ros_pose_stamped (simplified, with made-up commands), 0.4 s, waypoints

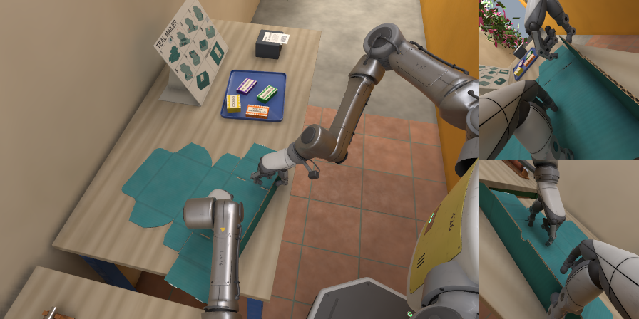R 539 -114 58, 6 2 -100, 89 45 6, 22, tips 16 26 123, 17 82 123, 7 47 80, -11 43 71. L 623 43 17, 12 2 -99, -14 99 0, 49, tips 11 -7 133, 13 -98 135, 7 -47 79, -11 -43 70. Base. Camera 283 445 957, 34 -52 -78, -86 -52 -3
right_pose: {position: {x: 0.5388, y: -0.1140, z: 0.0579}, orientation: {x: 0.522, y: 0.852, z: 0.025, w: 0.019}}
right_gripper: {position: 0.0222}
right_thumb: {thumb_x: 0.0156, thumb_y: 0.0260, thumb_z: 0.1229}
right_index: {index_x: 0.0167, index_y: 0.0816, index_z: 0.1232}
right_middle: {middle_x: 0.0065, middle_y: 0.0472, middle_z: 0.0802}
right_ring: {ring_x: -0.0111, ring_y: 0.0433, ring_z: 0.0709}
left_pose: {position: {x: 0.6231, y: 0.0432, z: 0.0171}, orientation: {x: -0.072, y: 0.996, z: 0.004, w: 0.060}}
left_gripper: {position: 0.0494}
left_thumb: {thumb_x: 0.0115, thumb_y: -0.0067, thumb_z: 0.1333}
left_index: {index_x: 0.0133, index_y: -0.0975, index_z: 0.1345}
left_middle: {middle_x: 0.0066, middle_y: -0.0471, middle_z: 0.0785}
left_ring: {ring_x: -0.0108, ring_y: -0.0433, ring_z: 0.0695}
base: {forward: 0.0000, left: 0.0000, turn_left: 0.000}

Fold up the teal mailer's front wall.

right_pose: {position: {x: 0.5147, y: -0.1457, z: 0.0531}, orientation: {x: 0.434, y: 0.901, z: 0.000, w: 0.000}}
right_gripper: {position: 0.0282}
right_thumb: {thumb_x: 0.0150, thumb_y: 0.0208, thumb_z: 0.1223}
right_index: {index_x: 0.0164, index_y: 0.0815, index_z: 0.1230}
right_middle: {middle_x: 0.0066, middle_y: 0.0472, middle_z: 0.0795}
left_pose: {position: {x: 0.6202, y: 0.0455, z: 0.0011}, orientation: {x: -0.071, y: 0.996, z: 0.006, w: 0.052}}
left_gripper: {position: 0.0479}
left_thumb: {thumb_x: 0.0111, thumb_y: -0.0068, thumb_z: 0.1336}
left_index: {index_x: 0.0161, index_y: -0.0949, index_z: 0.1357}
left_middle: {middle_x: 0.0066, middle_y: -0.0471, middle_z: 0.0786}
left_ring: {ring_x: -0.0109, ring_y: -0.0438, ring_z: 0.0690}
base: {forward: -0.0001, left: 0.0001, turn_left: 0.000}
